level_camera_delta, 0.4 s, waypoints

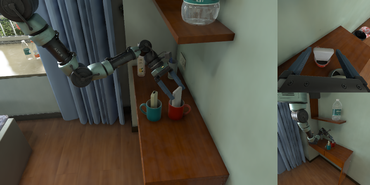R 152 537 695, 58 66 -48, -64 1 -77, 80. Camera 682, -2 61 79, 100 3 0

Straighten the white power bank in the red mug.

R470459523500501502500
